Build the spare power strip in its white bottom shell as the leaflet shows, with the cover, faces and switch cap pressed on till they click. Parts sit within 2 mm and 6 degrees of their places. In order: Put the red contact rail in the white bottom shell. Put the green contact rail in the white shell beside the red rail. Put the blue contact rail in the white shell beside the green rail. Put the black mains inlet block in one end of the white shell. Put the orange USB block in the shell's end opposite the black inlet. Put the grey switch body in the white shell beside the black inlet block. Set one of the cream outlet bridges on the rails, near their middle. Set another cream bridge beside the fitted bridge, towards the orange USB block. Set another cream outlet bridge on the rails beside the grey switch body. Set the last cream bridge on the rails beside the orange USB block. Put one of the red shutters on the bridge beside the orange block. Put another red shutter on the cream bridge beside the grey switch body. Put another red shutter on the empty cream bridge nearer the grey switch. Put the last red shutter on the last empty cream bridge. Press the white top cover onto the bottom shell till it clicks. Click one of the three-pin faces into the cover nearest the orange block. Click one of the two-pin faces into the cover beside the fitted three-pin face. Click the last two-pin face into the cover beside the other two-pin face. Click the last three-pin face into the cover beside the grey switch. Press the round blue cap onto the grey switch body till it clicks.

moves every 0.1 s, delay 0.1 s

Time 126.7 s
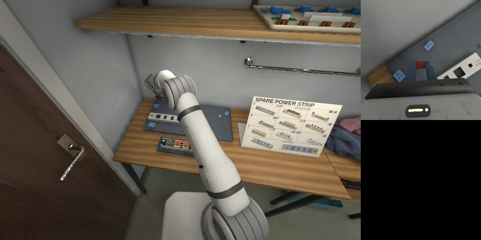C548 R483661443531588537576501435024e502569346

R528500447499520500500
R528500447499520500500
R527500447499519499500
R527500446500519499500
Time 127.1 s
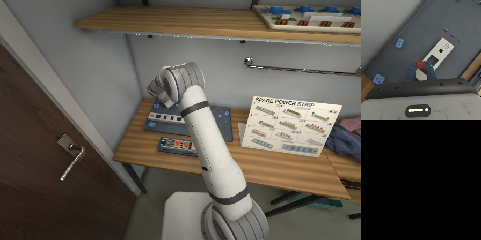C548 R494661421539588527556501417024e506555338

R527500446500520500500
R527500446499520500500
R527500446499520500500
R527500446499520500500
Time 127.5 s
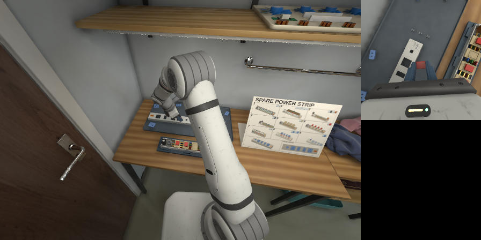C548 R507661396546588514528501404024e511543328

R527500447499520500500
R526501447499519499500
R525502448500519499500
R521507454500517500500
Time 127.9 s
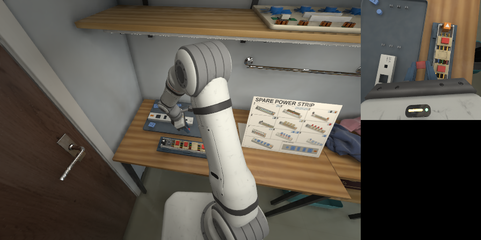C548 R516661377548588503504501400024e515537322

R518513463499513500500
R511516478499508500500
R505515490500504500500
R501509497
